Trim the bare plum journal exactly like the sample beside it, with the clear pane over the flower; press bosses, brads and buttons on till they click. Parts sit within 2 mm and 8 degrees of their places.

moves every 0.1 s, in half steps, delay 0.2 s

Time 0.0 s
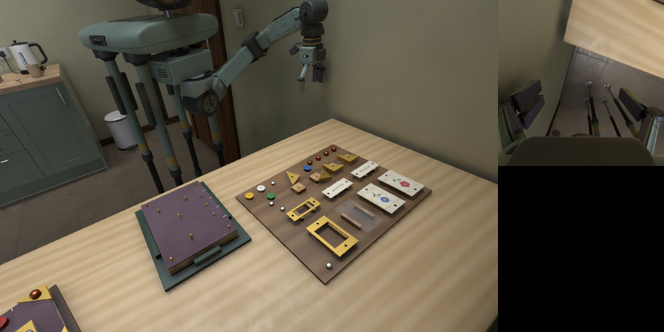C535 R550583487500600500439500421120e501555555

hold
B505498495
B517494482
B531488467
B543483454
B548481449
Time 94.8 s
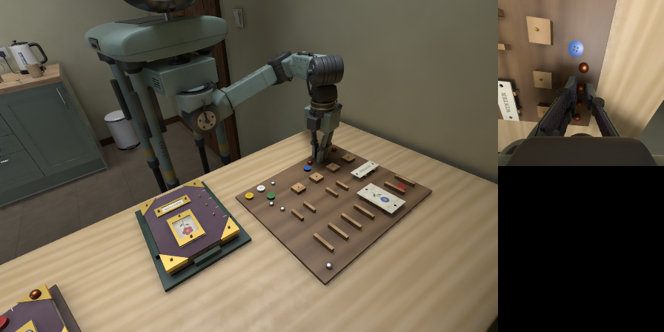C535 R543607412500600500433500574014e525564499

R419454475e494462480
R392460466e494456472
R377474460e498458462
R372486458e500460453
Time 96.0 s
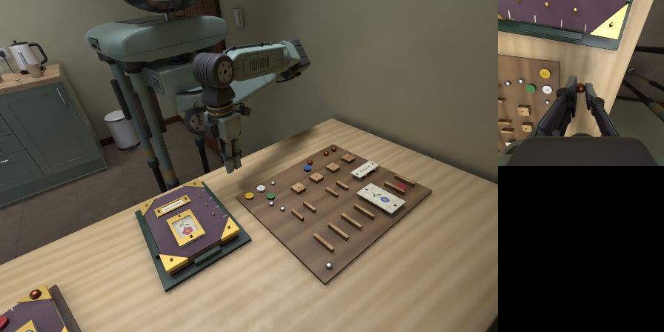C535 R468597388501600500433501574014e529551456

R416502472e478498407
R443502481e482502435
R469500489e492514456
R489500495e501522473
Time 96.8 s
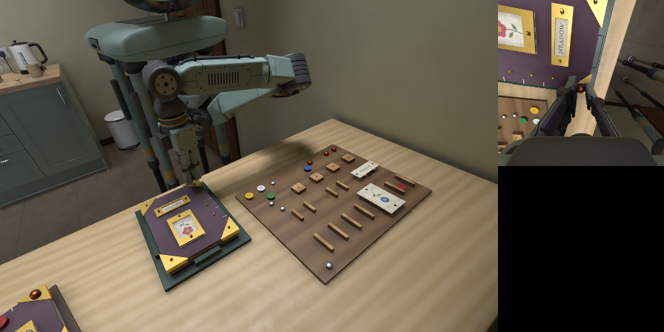C535 R452597382500600500433500574014e525554432

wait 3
R501504501
R504508504
R506510506
R504512504
R503512503
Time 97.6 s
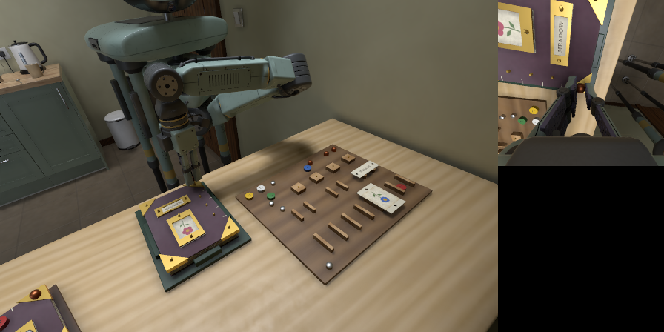C535 R452598383500600500433500574014e526555432

R501512501
R500508500
R500506500
hold
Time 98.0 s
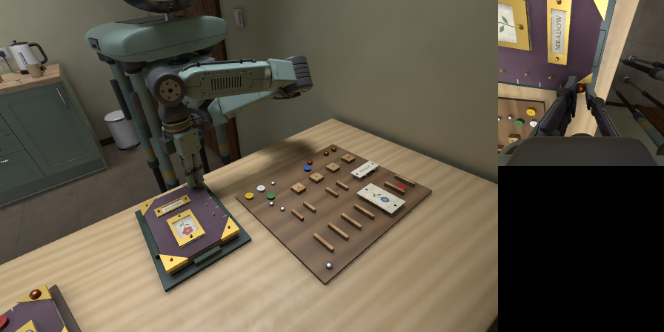C535 R453601383500600500433500574014e527556433

hold
hold
R500506500
R500512500
R500514500
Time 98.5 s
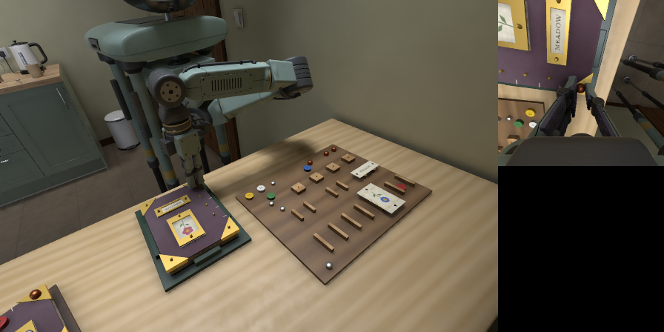C535 R453601383500600500433500574014e527556433

R500520500
R500524500
R500524500
R500522497
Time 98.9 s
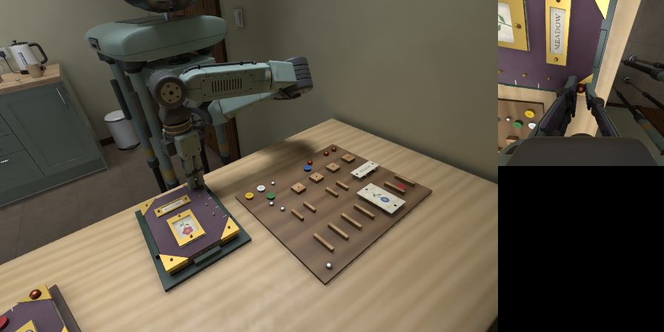C535 R453602383500600499433500574014e527557433

hold
hold
R501512499
R500502500500500500510
R500500500
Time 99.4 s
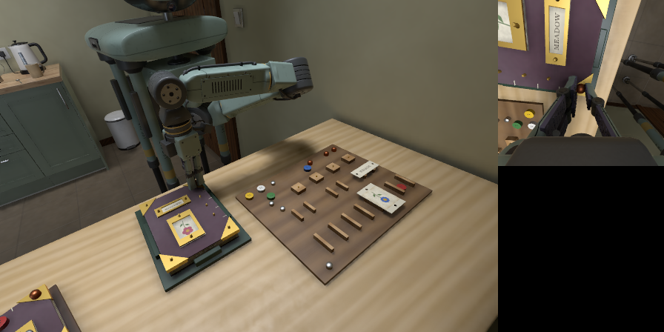C535 R453602383500600500433500574014e527557432

hold
hold
hold
hold
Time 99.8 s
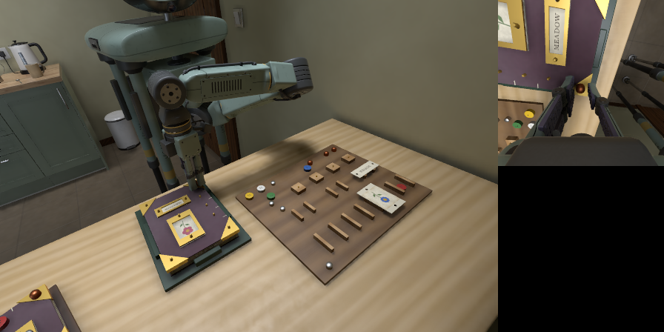C535 R452602383500600500433500574024e527557432

R501494499
R501488499
R509482503500498500500
R521478507500494500503
R553480514500486500500e517502555
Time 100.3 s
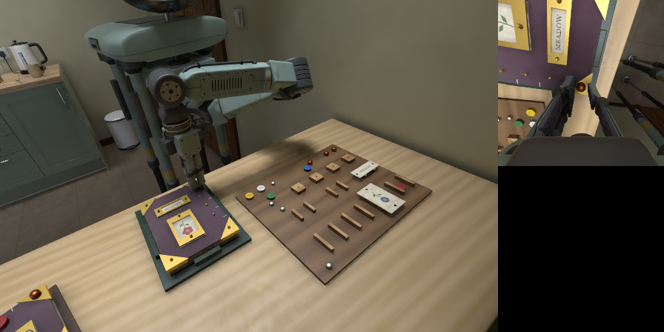C535 R453600383500600500433500574024e527556433

R584486522500480500500e527516581
R610492530500474500500e531528601
R622496534500470500500e521516623
R625500537501470499500e507504629
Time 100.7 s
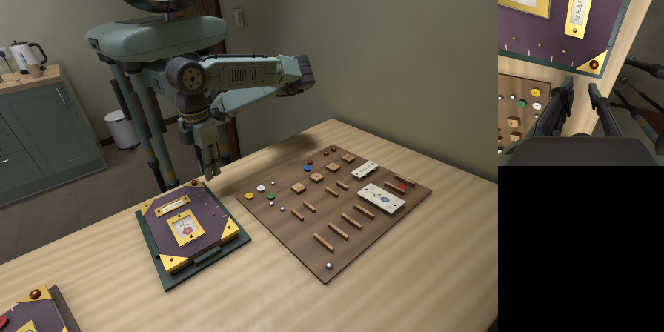C535 R473596389499600500421500562027e532559449

R625500537501470499500e497504619
R627504535501470499500e484492612
R630506535501468499500e482498599
R630510535500468497500e485510580
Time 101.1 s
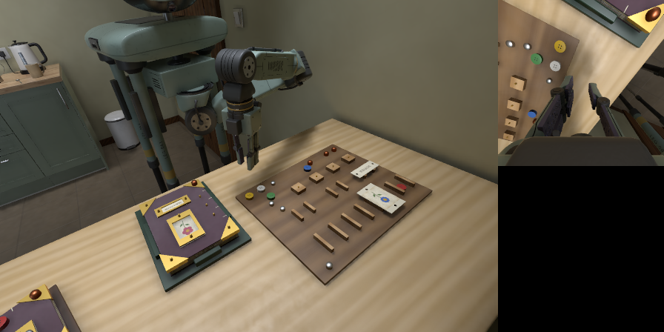C535 R496596395499600500411499545027e532560475

R624514533500470497500e479496568
R618516533500472497500e477490559
R607516530500476497500e484498543
R580516521501482499500e493508524
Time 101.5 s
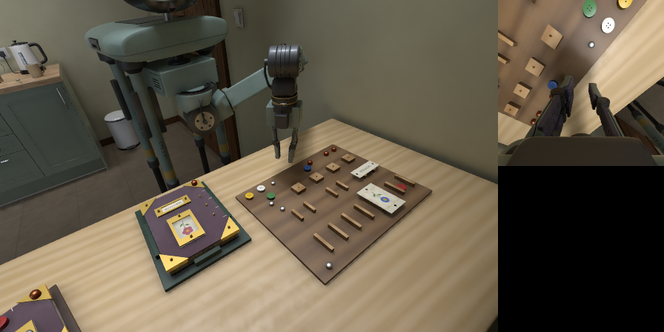C535 R523599403500600500403500525027e528560490

R555514514501486499500e497506511
R530510506500492497500
R511508503
R503504500
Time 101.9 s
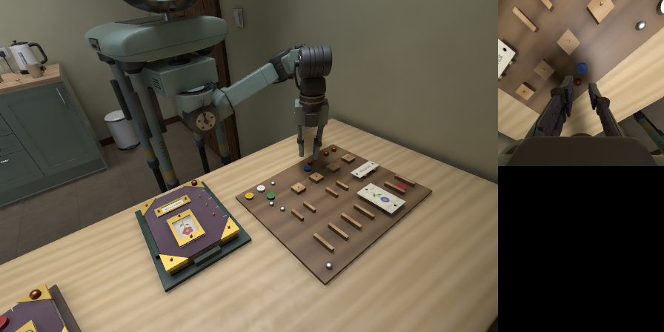C535 R535602407500600500401500514027e527562494

R501500499500500500500
hold
hold
hold
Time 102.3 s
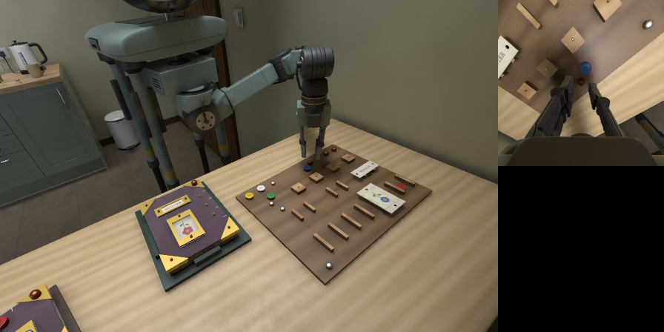C535 R536602407500600500401500514027e527562494

R500510500
R500520500
R500526500
R500528500
R500524500
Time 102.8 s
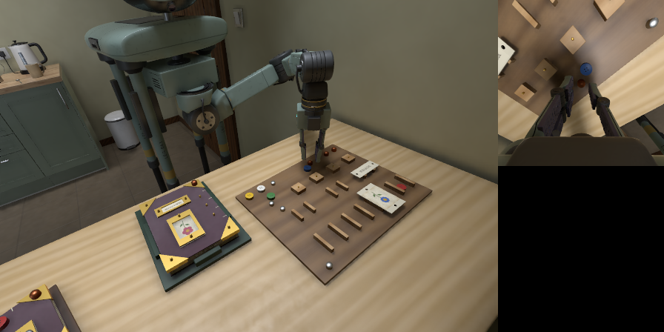C535 R536606407500600500401500514027e527564494

R500516500
hold
hold
R500500500500500500473
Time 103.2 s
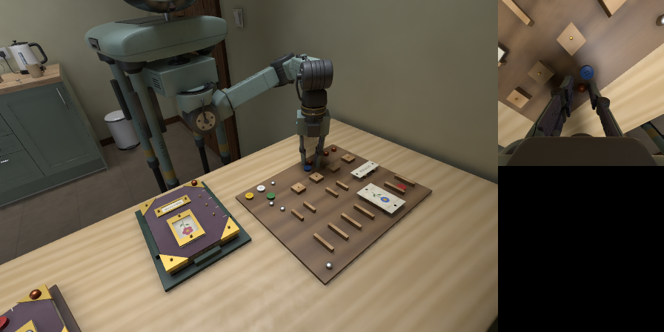C535 R536609407500600500401500514027e528566495

hold
hold
hold
hold
hold
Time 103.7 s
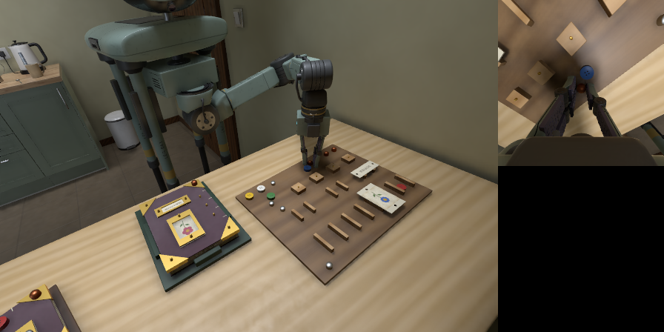C535 R536609407500600500401500514015e528566495

hold
hold
hold
hold
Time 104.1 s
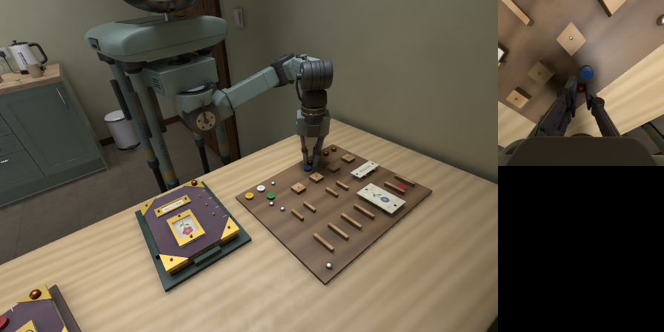C535 R536609407500600500401500514014e528566495

R499490499
R496480496
R483466481e500474480
R467458460e502462463
R440458432e507456435
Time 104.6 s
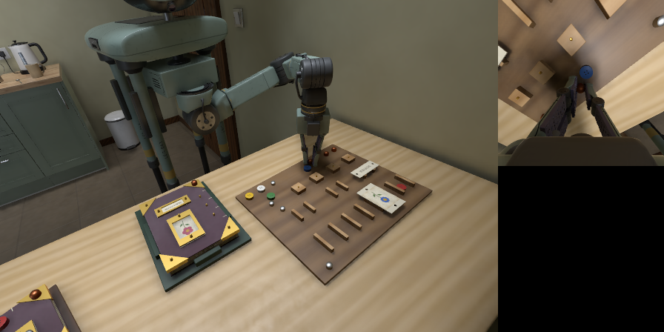C535 R535606406500600500401500514014e528564493

R419462408e511456408
R409474396e509460392
R404486389e503464384
R404496389e504490374
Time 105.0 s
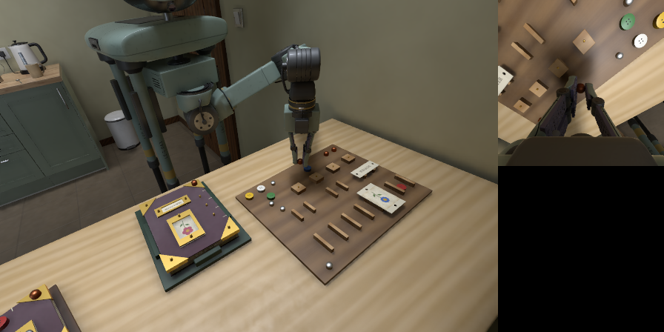C535 R521598390500600500401500514014e530554475

R404500389e501506366
R403502390
R404502392
R411500399
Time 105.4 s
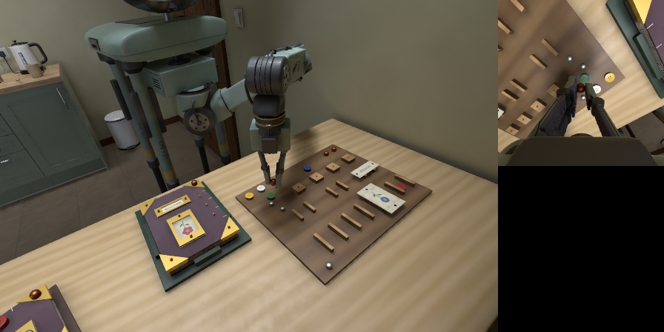C535 R501597367500600501401500514014e529552446

R423502410e468516389
R442502431e473518416
R459502453
R478500474
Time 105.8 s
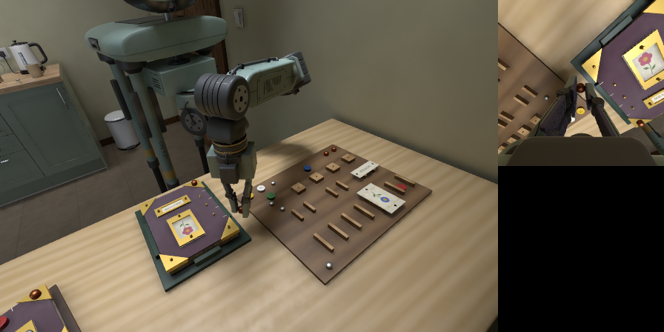C535 R483597346500600501401500514014e522554423

R491500489
hold
hold
R500500500
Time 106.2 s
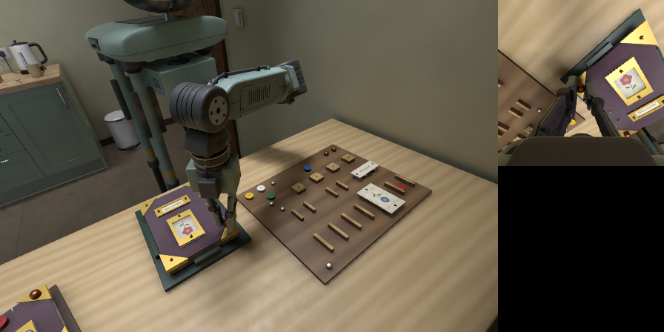C535 R479597341500600500401500514014e520554419

hold
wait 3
R502504504
R502508507
R502512507
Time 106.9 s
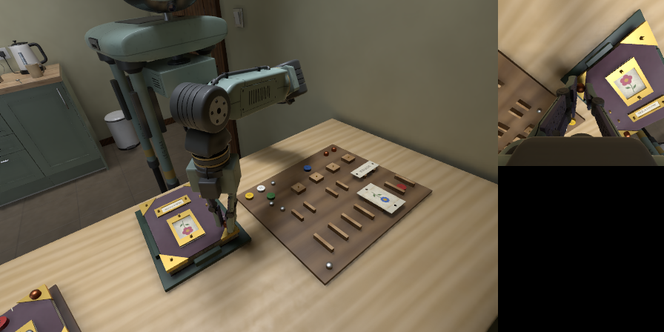C535 R479597342500600500401500514014e520554420

R502512507
R502512504
R501510501
R500510500
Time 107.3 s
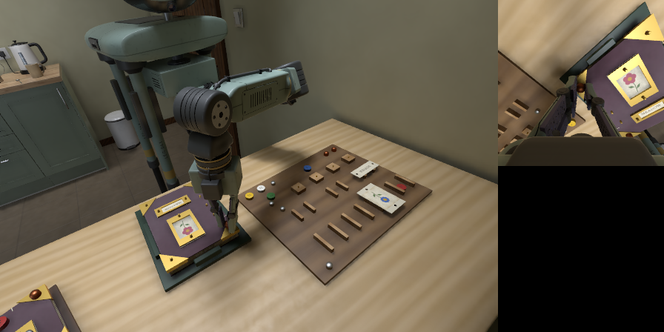C535 R479600343500600500401500514014e521556421

R500510500
hold
hold
R501506499
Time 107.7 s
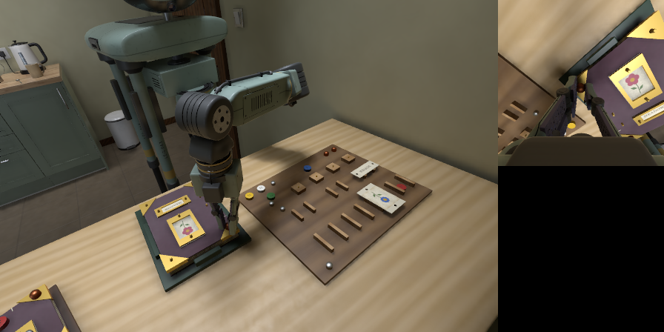C535 R479601343500600500401500514014e522556421

R501512499
R501518499
R501524499
R501526499
R501528499
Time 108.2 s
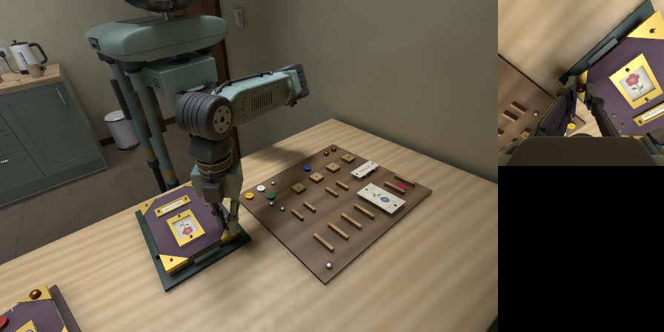C535 R479601343500600499401500514014e522557421

R501526499
hold
hold
R501512499
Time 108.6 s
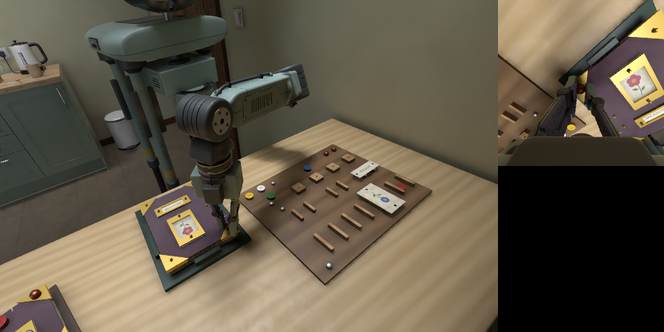C535 R479602343500600499401500514014e522557421

R500502500503500500510
R500500500e497492500
R500500500500500500500
hold
hold
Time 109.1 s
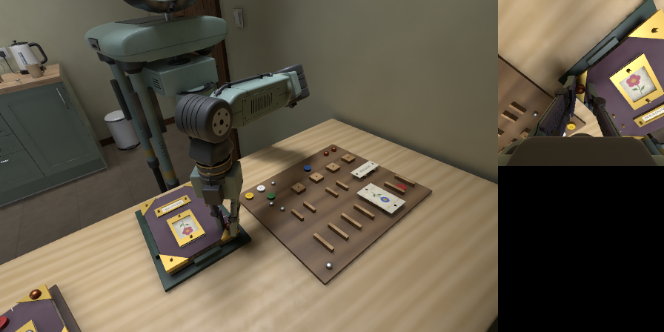C535 R479602343500600500401500514024e522556421

hold
R500494500
R500486500
R500484500
R500486500500500500476
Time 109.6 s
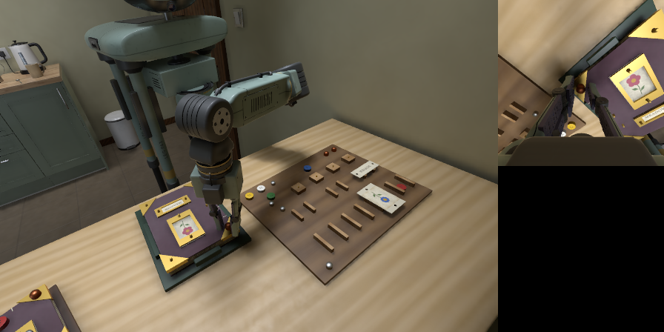C535 R479601343500600500401500514024e521556421

R503490500
R506496500
hold
R501502499
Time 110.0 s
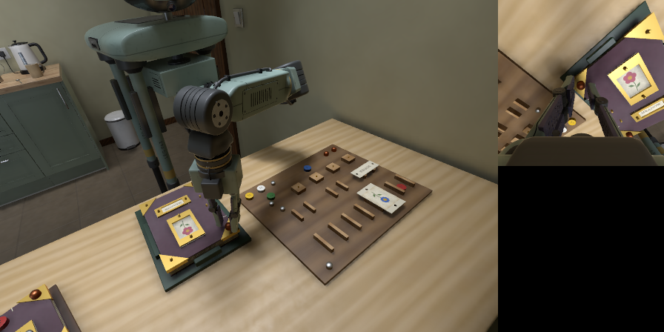C535 R480598343500600500401500514013e521555421

R500510500
R500516500
R500520500
R500526500
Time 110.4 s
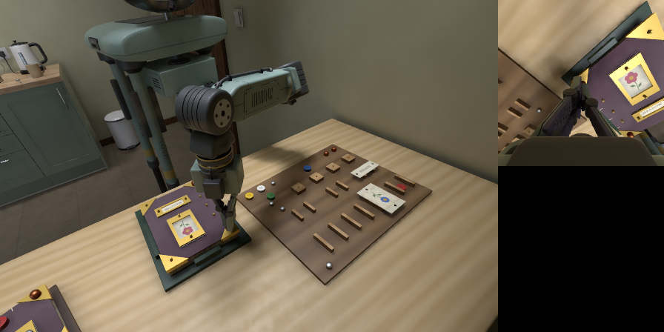C535 R480599343500600500401500514000e522556421

R501532499
R501532499
R501534499
hold
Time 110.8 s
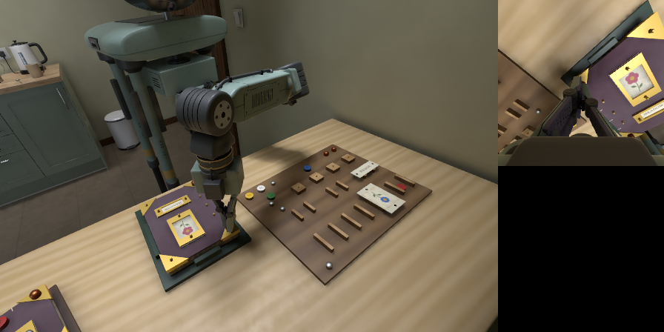C535 R480600343500600499401500514000e522556421

hold
R501516499e499498501
R501502499e496492502
R500496500
R504492504500500500526
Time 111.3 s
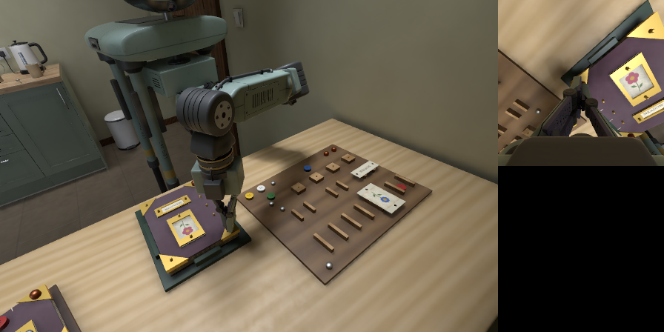C535 R480599343500600500401500514000e521556421

R517486519500504500500
R536486537500508500500
R564490564500514500500e536504576
R585494587500518500500e543512602
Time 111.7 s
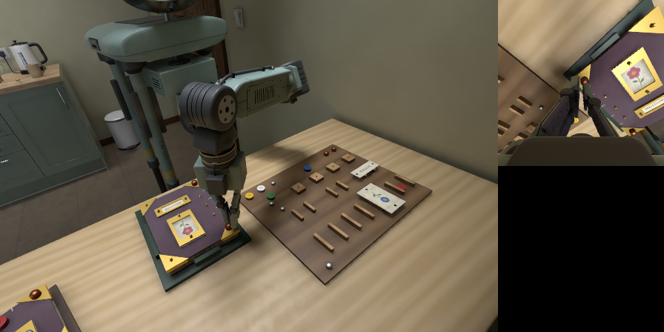C535 R484597347500600500401500517013e524556426

R596498600500520500500e542522615
R600500607500520500500e535530619
R599500605501522499500e518512625
R600500604503522500500e504500626
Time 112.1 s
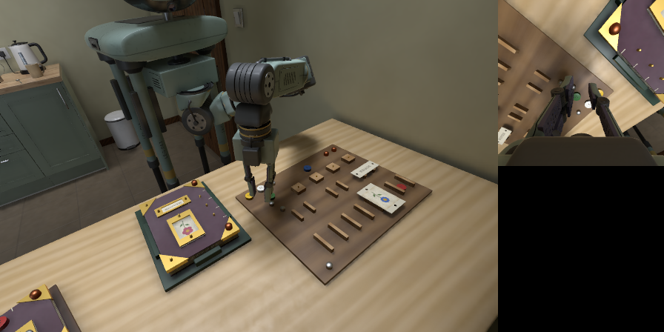C535 R503596367500600499405500530026e532560450

R603502607503522500500e497506622
R600506604501522501500e487504618
R603510607500522500500e479504615
R600514607501520499500e470498607
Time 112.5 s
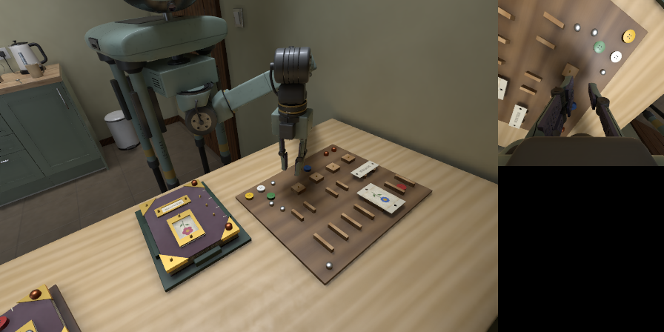C535 R524597390500600499411500546026e532561476

R593516597501520499500e474508585
R583516584501518499500e475506570
R561516564501514499500e476494549
R542512546501508499500e482496533
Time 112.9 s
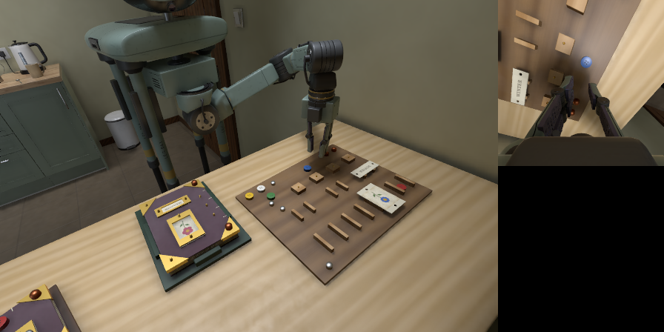C535 R544600411500600499419500558026e526563496

R525510523501504499500e492500514
R510506510
R501504501
hold
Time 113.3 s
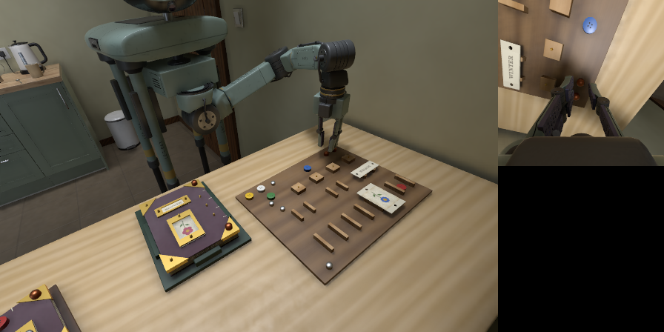C535 R550602417500600500421500561026e524562501

hold
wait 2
R500508500
R500518500
R500526500
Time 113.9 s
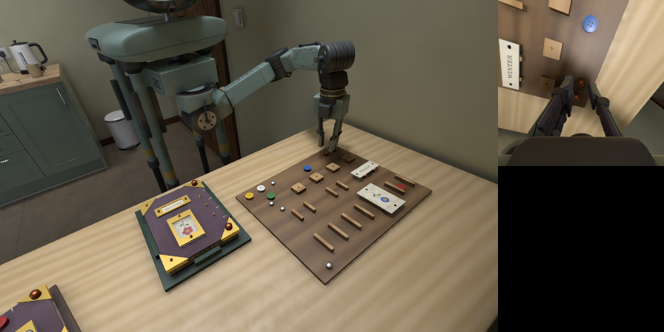C535 R550603417500600500421500561026e524563501

R500528500
R503524500
R503516500
hold
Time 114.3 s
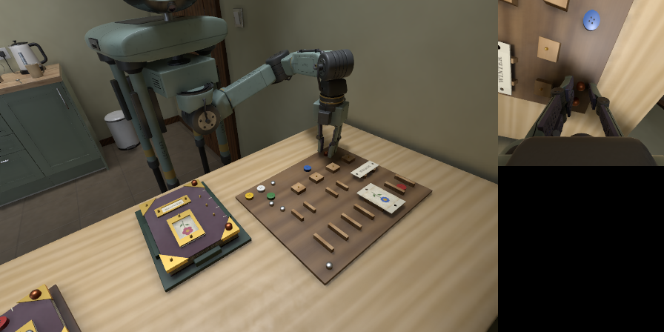C535 R551608417500600500421500561026e524566502

hold
R499500501500500500474
hold
hold
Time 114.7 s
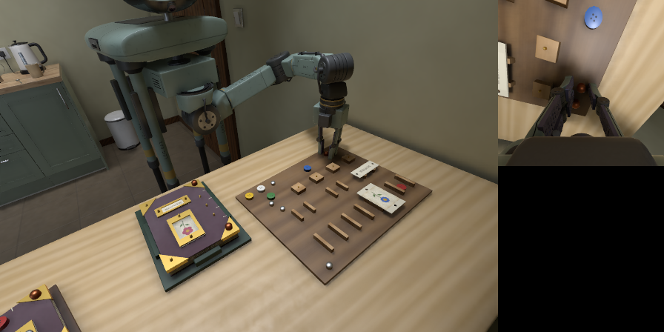C535 R551609417500600500421500561025e524566502

hold
hold
hold
hold
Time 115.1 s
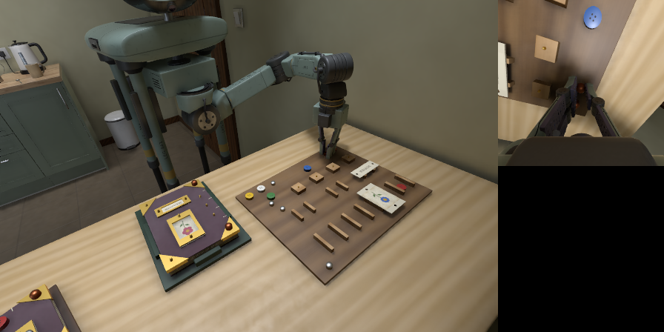C535 R550609417500600500421500561014e524566502

hold
hold
hold
R499490499
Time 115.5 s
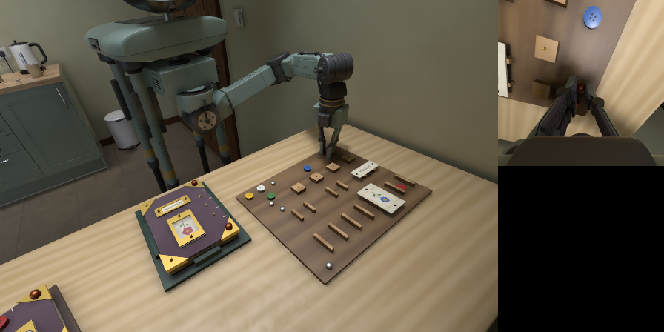C535 R550609417500600500421500561014e524566502

R496478496e498484493
R483464483e500474486
R465456467e502468474
R441454443e508464457
R420460424e509460442
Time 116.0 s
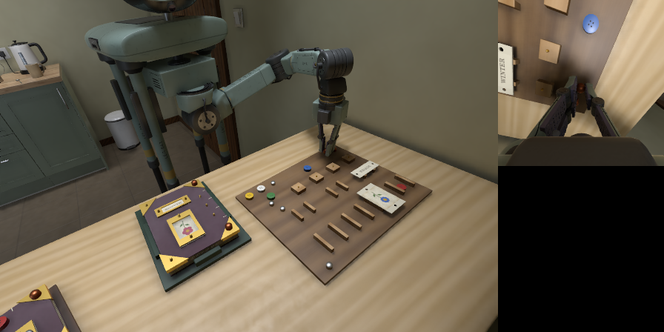C535 R548604415500600500421500561014e524561499

R406472413e511462430
R403484410e511466425
R402494409e511472416
R403500410e522500405
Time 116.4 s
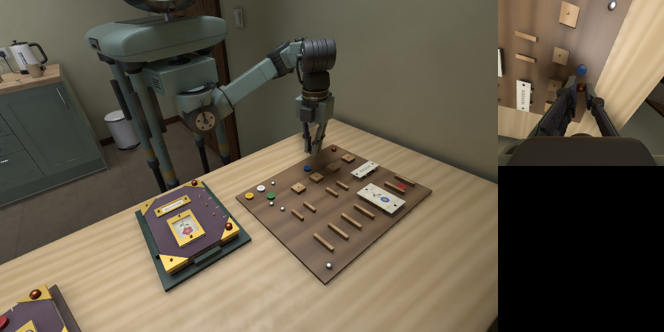C535 R528596396501600501421500561014e527553484

R402500409
R405500409
R402500409e503508381
R400502407e494510378
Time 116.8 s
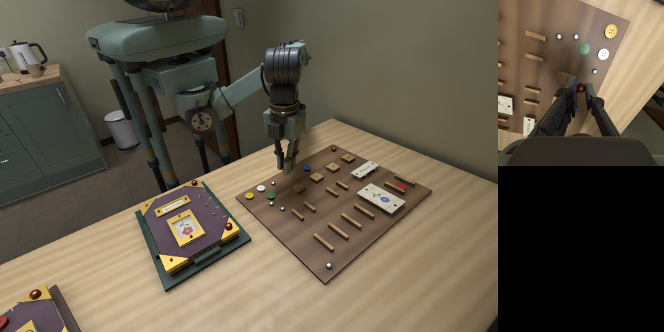C535 R507596377501600501421500561014e529551462

R403502407e479494383
R403498410e472500382
R402498409e466514376
R405502409e455510385
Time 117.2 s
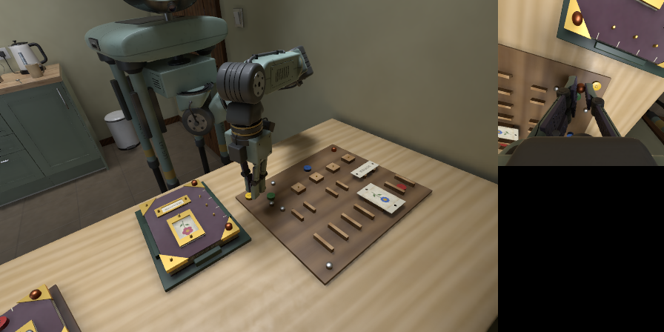C535 R486596357500600501421500561013e526552435

R405502409e441498391
R405500412e433494400
R410502417e430498411
R423504427e433500425
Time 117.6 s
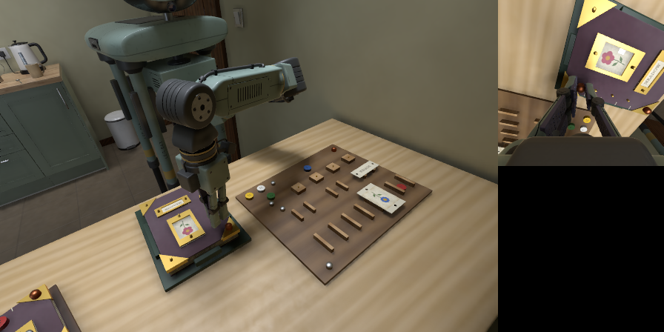C535 R468596340500600501421500561013e513552411

R442504442e446502443
R461502460e462504461
R480502478e481504482
R493502490e493502493
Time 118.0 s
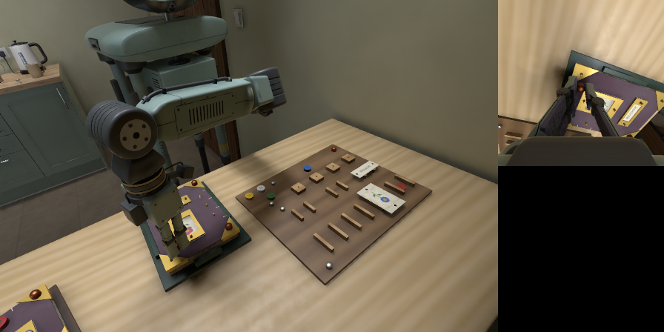C535 R451597325500600501421500561013e501553398

Re499500499
hold
hold
hold
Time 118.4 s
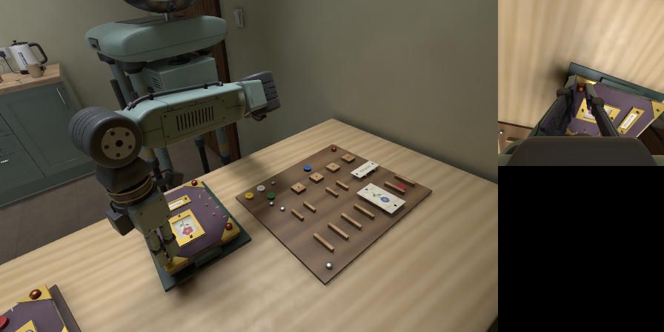C535 R450597324500600500421500561013e500553397

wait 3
R501504501
R504508504
R504510504
R504512504
R503512503
